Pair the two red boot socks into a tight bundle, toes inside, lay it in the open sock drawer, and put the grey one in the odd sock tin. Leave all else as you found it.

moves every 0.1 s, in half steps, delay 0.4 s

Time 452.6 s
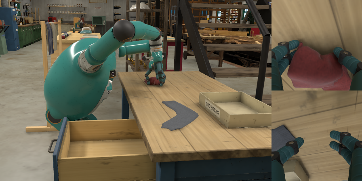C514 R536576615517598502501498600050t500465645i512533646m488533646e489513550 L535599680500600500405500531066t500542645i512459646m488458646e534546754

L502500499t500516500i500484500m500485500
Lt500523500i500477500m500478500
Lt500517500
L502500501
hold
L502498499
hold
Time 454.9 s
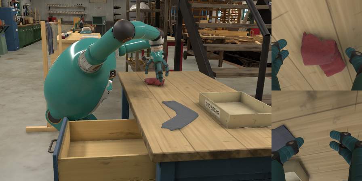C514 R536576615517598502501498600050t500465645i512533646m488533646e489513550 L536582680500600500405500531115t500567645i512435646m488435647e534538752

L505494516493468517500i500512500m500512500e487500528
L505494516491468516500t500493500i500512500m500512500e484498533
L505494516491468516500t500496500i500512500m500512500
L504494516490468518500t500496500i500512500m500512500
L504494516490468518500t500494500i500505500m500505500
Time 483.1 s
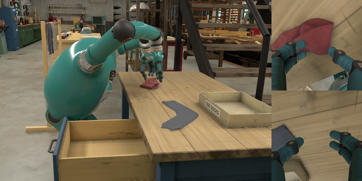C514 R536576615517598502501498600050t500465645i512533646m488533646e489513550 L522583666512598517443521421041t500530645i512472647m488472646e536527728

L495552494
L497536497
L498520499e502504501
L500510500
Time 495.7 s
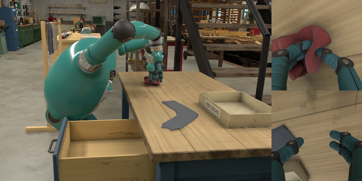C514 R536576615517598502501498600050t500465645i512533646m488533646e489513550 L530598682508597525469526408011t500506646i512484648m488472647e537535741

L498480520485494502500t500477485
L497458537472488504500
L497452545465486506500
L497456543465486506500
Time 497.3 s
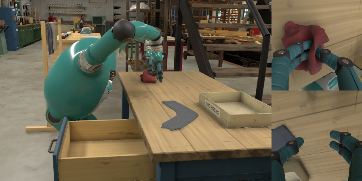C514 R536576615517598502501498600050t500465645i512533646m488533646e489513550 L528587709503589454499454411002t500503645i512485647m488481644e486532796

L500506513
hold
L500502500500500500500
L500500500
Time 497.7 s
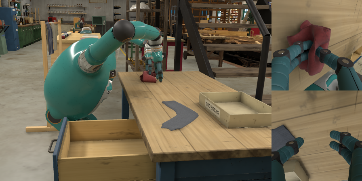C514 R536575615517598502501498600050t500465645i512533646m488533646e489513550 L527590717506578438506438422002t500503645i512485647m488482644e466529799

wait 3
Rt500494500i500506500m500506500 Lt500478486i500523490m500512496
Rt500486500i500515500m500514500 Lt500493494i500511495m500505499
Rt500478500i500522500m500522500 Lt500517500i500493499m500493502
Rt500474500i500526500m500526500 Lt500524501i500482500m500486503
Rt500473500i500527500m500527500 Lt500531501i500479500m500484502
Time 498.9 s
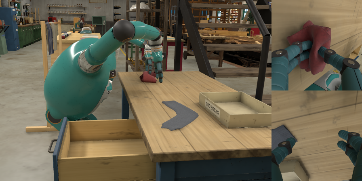C514 R536576615517598502501498600092t500444646i512554647m488554647e489513550 L527591719506577436508436424020t500515645i512480646m488477646e464529799

Rt500499500m500501500
R498500512 L498498508502500501500
R494498548499500504500 L496490532510500501500
R489496584498500506500 L496480553516500501500
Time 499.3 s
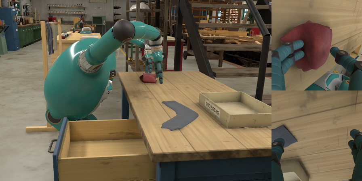C514 R536576615517598502501498600126t500426646i512573647m488573647e489513550 L527591719506577436508436424051t500535645i512467647m488467646e464529799

R489496597500500506500 L495468559522500503500m500501500
R489498597500500506500e547474579 L498458556527500502500e484498499
R490498595500502506500e543474584 L507456552529500501500e499502502
R489498597500502506500e539480585 L518460558531498501500
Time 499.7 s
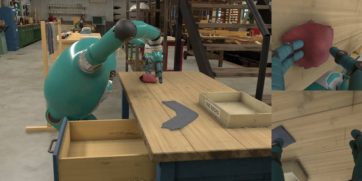C514 R536575620516599502501498600126t500425646i512574646m488574647e492511553 L526590722506579439508438422051t500534645i512467647m488466646e462528799

R487498596500500506500 L534474567532496499500
R488498595501500504500e525484589 L547486573528494498500
R490496595501500504500e513476596 L554492577528492496500
R490496595500500506500e506476598 L555494580529492494500
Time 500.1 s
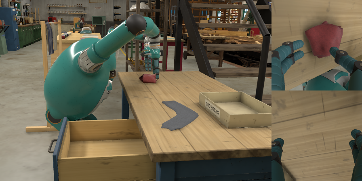C514 R533575639512599501501499600126t500425646i512574646m488574647e503506571 L526583734506588452509452413051t500534645i512467647m488466646e458527799

R489496597500500506500e504486597 L557494580527492494500
R489498597501500504500e504498595 L559496581527492494500
R490500595501500504500e504508591 L558496578528492496500
R490500595501500504500e502514590 L553496573526492496500
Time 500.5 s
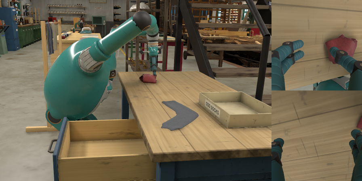C514 R530574663507600500502500600126t500425646i512574646m488574647e509502592 L535577752508597476513475404050t500534645i512467647m488467646e464527799

R492508594501500504500e500522594 L543498559523494494500
R495518592 L529498542516496496500
R498526587 L516500522509498499500
R501528578502500501500 L506500508
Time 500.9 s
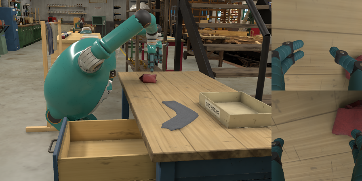C514 R528573684503600500502500600126t500425646i512574646m488574647e510501613 L548576770512599497519494402050t500534645i512467647m488467646e472528798

R501524557
R500514534 L500500500
R500506515
hold
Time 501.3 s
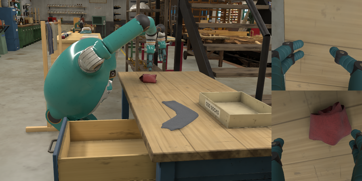C514 R526576702500600499502501600126t500425646i512574646m488574647e509507633 L554575780514599508522505403050t500534645i512467647m488467646e476529798

hold
hold
R495524496500488500500
R492548493500478500500
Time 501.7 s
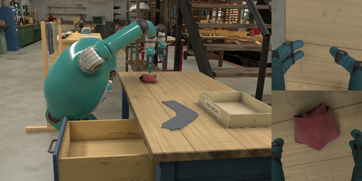C514 R526580713500600500502500600126t500425646i512574646m488574647e508512642 L555575780514599509522506403050t500534645i512467647m488467646e476529798

R492560493500482500500
R495558496500490500500
R498550499
R498540499
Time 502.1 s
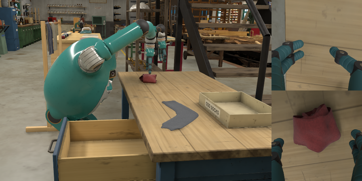C514 R526582713500600500498500600126t500425646i512574646m488574647e509512641 L555575780514599509522506403050t500534645i512467647m488467646e476529798

R500526500
R500514500
R500506500
hold
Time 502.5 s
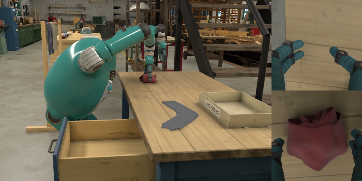C514 R525596712500600500489500599126t500425646i512574646m488574647e511517642 L555576780514599509522506403050t500534645i512467647m488467646e476529798

hold
Rt500504500i500495500m500496500
Rt500505500m500495500
Ri500495500
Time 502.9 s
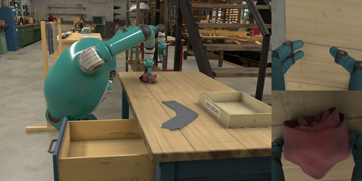C514 R525599712500600500489500599126t500425646i512574646m488574647e512519642 L555575780514599509522506403050t500534645i512467647m488467646e476529798

Rt500504500i500495500m500496500
Rt500504500i500495500m500496500
Ri500495500m500496500
Rt500503500i500496500m500496500
Rt500503500i500496500m500496500
Rt500503500i500496500m500496500
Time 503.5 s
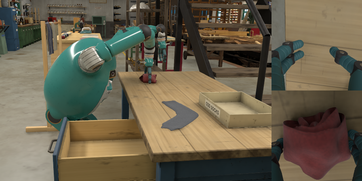C514 R525599712500600500489500599118t500431646i512566647m488567647e512519642 L555575780514599509522506403050t500534645i512467647m488467646e476529798

Rt500503500i500495500m500496500
Rt500504500i500495500m500496500
Ri500495500m500496500
Rt500504500i500495500m500496500
Rt500504500i500495500m500496500
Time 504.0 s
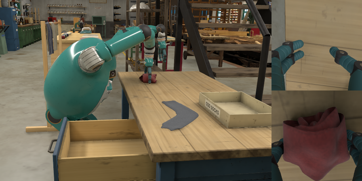C514 R525599712500600500489500599108t500435646i512560647m488562647e512519642 L555575780514599509522506403050t500534645i512467647m488467646e476529798

Ri500495500m500495500
Rt500504500i500495500m500495500
Rt500504500i500495500m500495500
Rt500504500i500495500m500495500
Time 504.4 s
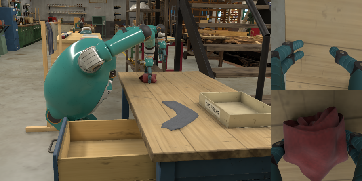C514 R525599712500600500489500599098t500440646i512554647m488557647e512519642 L555575780514599509522506403050t500534645i512467647m488467646e476529798

Rt500504500i500495500m500495500
Rt500504500i500495500m500495500
Rt500504500i500495500m500495500
Rt500504500i500495500m500495500
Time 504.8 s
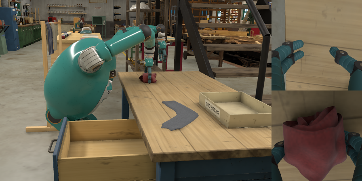C514 R525599712500600500489500599089t500444646i512549646m488553647e512519642 L555575780514599509522506403050t500534645i512467647m488467646e476529798

Rt500504500i500495500m500495500
Rt500504500i500495500m500495500
Rt500504500i500495500m500495500
Rt500504500i500495500m500495500
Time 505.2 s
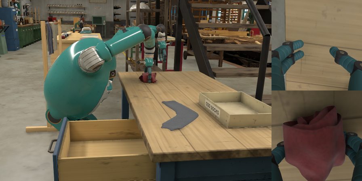C514 R525599712500600500489500599081t500448646i512545646m488549646e512519642 L555575780514599509522506403050t500534645i512467647m488467646e476529798

Rt500504500i500495500m500495500
Rt500504500i500495500m500495500
Rt500504500i500495500m500495500
Rt500505500i500495500m500495500
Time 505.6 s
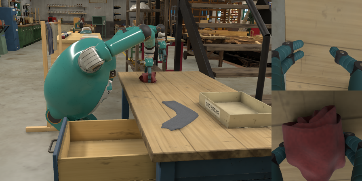C514 R525599712500600500489500599073t500452646i512540646m488544646e512519642 L555575780514599509522506403050t500534645i512467647m488467646e476529798

Rt500505500i500495500m500495500
Rt500505500i500495500m500495500
Rt500505500i500495500m500495500
Rt500505500i500495500m500495500
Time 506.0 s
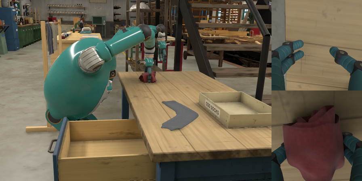C514 R525599712500600500489500599063t500457646i512535646m488539646e512519642 L555575780514599509522506403050t500534645i512467647m488467646e476529798

Rt500505500i500495500m500495500
Rt500505500i500495500m500495500
Rt500505500i500495500m500495500
Rt500505500i500495500m500495500
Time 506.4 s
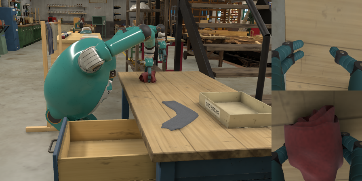C514 R525598712500600500489500599054t500461646i512531647m488535646e512519642 L555575780514599509522506403050t500534645i512467647m488467646e476529798

Rt500506500i500495500m500495500
Ri500495500m500495500
Rt500506499i500495500m500495500
Rt500506499i500495500m500495500
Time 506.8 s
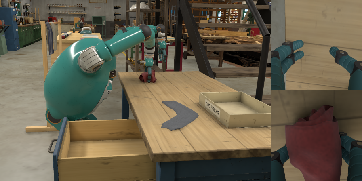C514 R525598712500600500489500599046t500465646i512526647m488531646e512519642 L555575780514599509522506403050t500534645i512467647m488467646e476529798

Rt500506500i500495500m500495500
Rt500505500i500494500m500495500
Rt500505500i500494500m500495500
Rt500506500i500494500m500495500
